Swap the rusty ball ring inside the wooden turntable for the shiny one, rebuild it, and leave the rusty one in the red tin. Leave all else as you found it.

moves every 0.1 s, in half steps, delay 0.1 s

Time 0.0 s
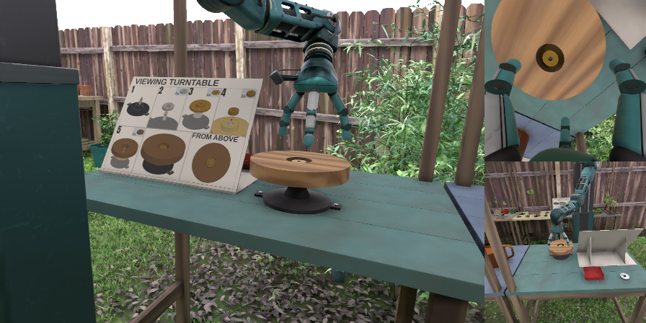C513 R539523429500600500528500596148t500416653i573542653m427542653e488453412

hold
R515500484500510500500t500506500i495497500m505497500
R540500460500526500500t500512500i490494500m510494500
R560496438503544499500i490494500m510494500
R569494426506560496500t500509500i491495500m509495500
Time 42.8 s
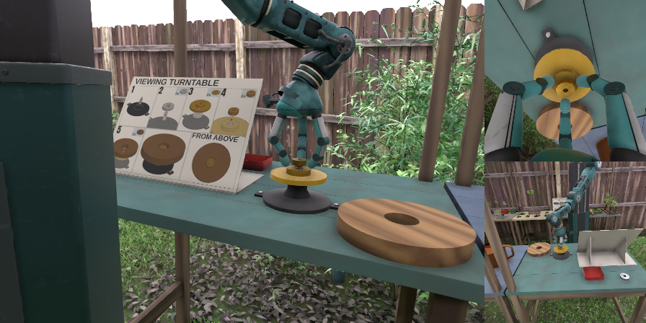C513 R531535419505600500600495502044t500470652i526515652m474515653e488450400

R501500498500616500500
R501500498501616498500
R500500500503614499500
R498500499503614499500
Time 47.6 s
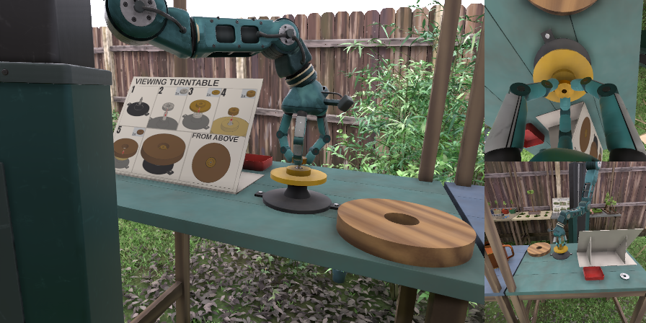C513 R531534419496600498403495476023t500479651i516509650m483510651e455472390

Ri476483483m526482481
Ri476483483m526482481
R501494498i476483483m526481481
R495486491503504499500i477483483m526481481
R489480480501510498500i477483483m526481481
R473488461501518498500t500520489i482486488m520484486
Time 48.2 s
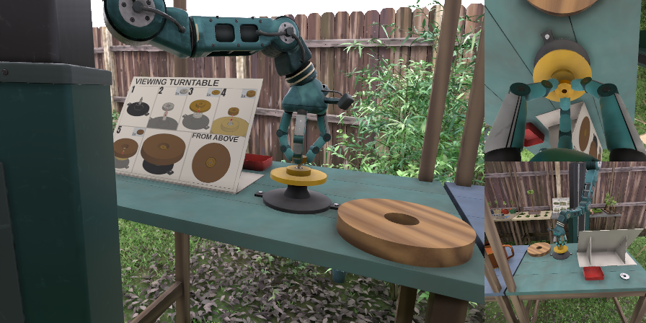C513 R530533418496600498403495477023t500479651i517510650m483510651e455472389

R457504441502526501500t500518491i484487490m518485488
R447526429502532501500t500521488i481485487m521483485
R445546424500534500500t500524487i478484485m524482483
R448564427500532500500t500525486i477483483m525481481
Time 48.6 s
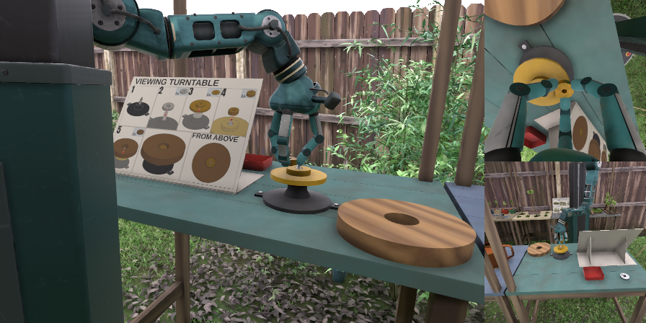C513 R520535405496600500400496497024t500478651i517510651m483510651e441475382

R454574434500530500500i477483483m525481481
R462572446498524499500i477483483m525481481
R470562458498520499500t500525486i477483484m525481481
R480546475i477483484m525481481
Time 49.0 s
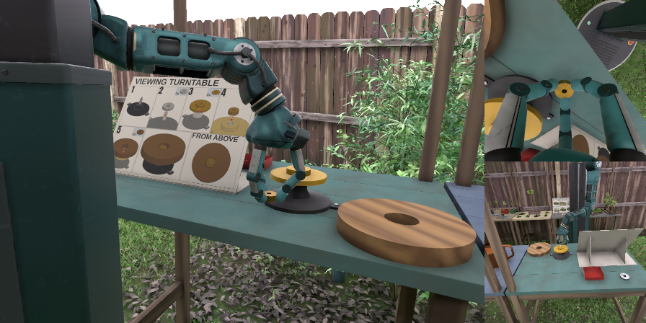C513 R512549393496600501401496516023t500479651i516509650m483510651e434476380

R491532490500504500500i477483484m525481481
R499516497i477483484m525480481
R502504501i478483484m525480481
Ri477483484m525480481
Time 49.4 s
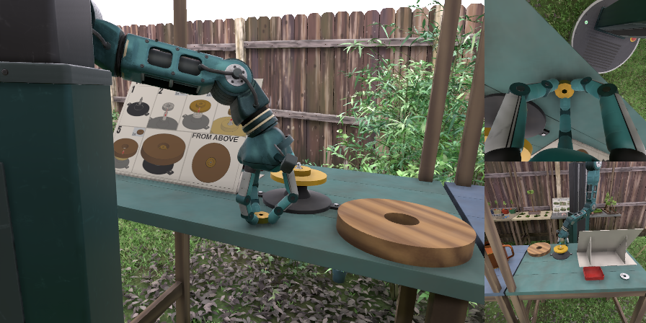C513 R509556390496600501402496521023t500479651i517510650m483510651e433476380

Ri477483484m525480481
Rt500520490i481486488m521485486
Rt500508497i492494496m508493496
R500500500t500499500i500500501m500500501
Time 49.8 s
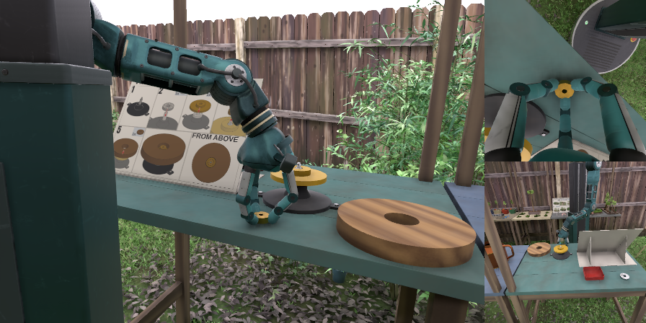C513 R509556390496600501402496521024t500479651i517510651m482510651e433476379

Ri501500500m499500500
R502500501t500498500i501501500m499501500
R502498501t500498500i502501499m499501499
R502494501t500494500i505503499m496503499
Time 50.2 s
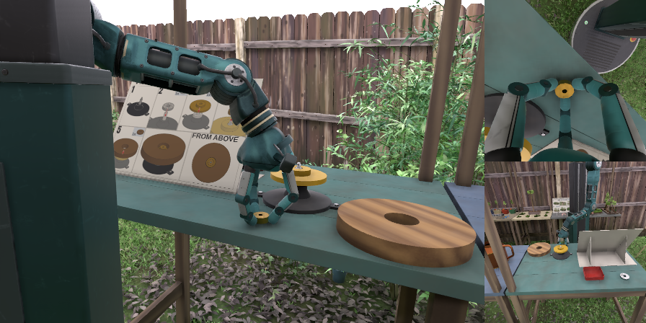C513 R509556390496600501402496521029t500476651i519511651m480511652e433476379

R503470503t500486500i512507500m489506500
R504442506t500483501i516509501m485509501
R512424518t500481501i518510501m482510501
R521420532498498499500t500482501i517510501m482510501
